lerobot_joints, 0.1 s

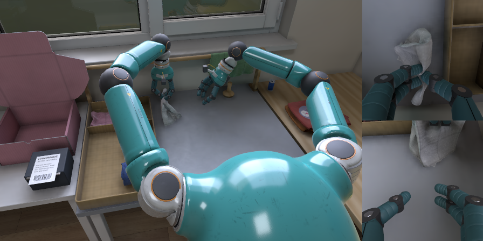R joints 122 54 -66 81 111 -75 55, 604 -11 101, 1 52 -86, 100 -1 1, 39, tips 0 -29 146, 12 28 147, -12 27 147. L joints 146 51 -107 63 -61 87 121, 648 153 101, 0 0 -100, 12 99 0, 0, tips 0 6 143, 12 -7 145, -12 -7 146. Torso joints 263. Base. Camera -226 253 721, 74 -15 -65, -20 -98 0
{"right_j1.pos": 122.1, "right_j2.pos": 54.4, "right_j3.pos": -65.9, "right_j4.pos": 81.1, "right_j5.pos": 110.9, "right_j6.pos": -75.1, "right_j7.pos": 54.9, "right_grip.pos": 31, "right_thumb_x.pos": 0.0, "right_thumb_y.pos": -28.7, "right_thumb_z.pos": 145.6, "right_index_x.pos": 11.5, "right_index_y.pos": 27.5, "right_index_z.pos": 146.7, "right_middle_x.pos": -11.5, "right_middle_y.pos": 27.5, "right_middle_z.pos": 146.7, "left_j1.pos": 146.1, "left_j2.pos": 51.2, "left_j3.pos": -106.6, "left_j4.pos": 63.5, "left_j5.pos": -60.6, "left_j6.pos": 86.6, "left_j7.pos": 120.7, "left_grip.pos": 0, "left_thumb_x.pos": 0.0, "left_thumb_y.pos": 5.7, "left_thumb_z.pos": 143.4, "left_index_x.pos": 11.5, "left_index_y.pos": -7.0, "left_index_z.pos": 145.3, "left_middle_x.pos": -11.5, "left_middle_y.pos": -6.6, "left_middle_z.pos": 145.7, "t1.pos": 263.4, "forward.pos": 0.0, "left.pos": 0.0, "turn_left.pos": 0.0}

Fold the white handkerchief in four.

{"right_j1.pos": 119.7, "right_j2.pos": 57.1, "right_j3.pos": -63.9, "right_j4.pos": 83.3, "right_j5.pos": 113.0, "right_j6.pos": -73.3, "right_j7.pos": 53.6, "right_grip.pos": 31, "right_thumb_x.pos": 0.0, "right_thumb_y.pos": -28.8, "right_thumb_z.pos": 145.5, "right_index_x.pos": 11.5, "right_index_y.pos": 27.7, "right_index_z.pos": 146.6, "right_middle_x.pos": -11.5, "right_middle_y.pos": 27.6, "right_middle_z.pos": 146.7, "left_j1.pos": 149.2, "left_j2.pos": 51.5, "left_j3.pos": -107.0, "left_j4.pos": 64.0, "left_j5.pos": -59.1, "left_j6.pos": 88.8, "left_j7.pos": 114.4, "left_grip.pos": 0, "left_thumb_x.pos": 0.0, "left_thumb_y.pos": -2.0, "left_thumb_z.pos": 140.0, "left_index_x.pos": 11.5, "left_index_y.pos": -0.1, "left_index_z.pos": 142.3, "left_middle_x.pos": -11.5, "left_middle_y.pos": 1.0, "left_middle_z.pos": 142.5, "t1.pos": 264.5, "forward.pos": 0.0, "left.pos": 0.2, "turn_left.pos": 0.0}
